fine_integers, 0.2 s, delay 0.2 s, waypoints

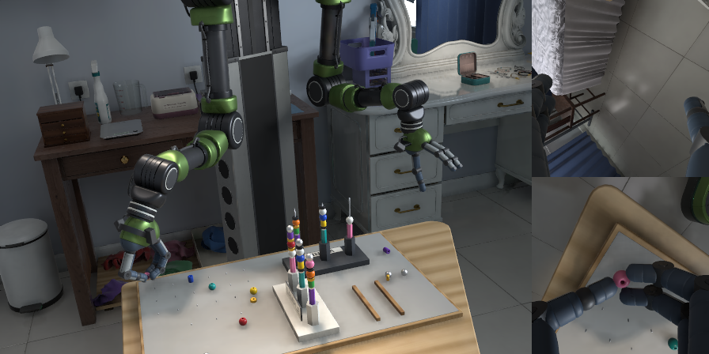R 305 -587 34, 0 0 -100, -28 96 0, 4, tips 0 -11 128, 12 13 131, -12 6 129. L 438 224 68, 66 0 -76, -75 6 -65, 126, tips 0 75 145, 12 -74 147, -12 -74 147. Base. Camera 1346 -957 670, -77 52 -37, 59 81 -9
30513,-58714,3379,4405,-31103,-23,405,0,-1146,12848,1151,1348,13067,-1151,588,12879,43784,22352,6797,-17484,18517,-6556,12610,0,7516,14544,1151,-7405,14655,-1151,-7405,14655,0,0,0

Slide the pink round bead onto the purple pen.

33473,-53825,6795,6159,-30794,-37,0,0,-929,12742,1151,855,12868,-1152,618,12846,43785,22329,6798,-17518,18525,-6610,12610,0,7520,14542,1151,-7410,14652,-1152,-7410,14652,40,28,6
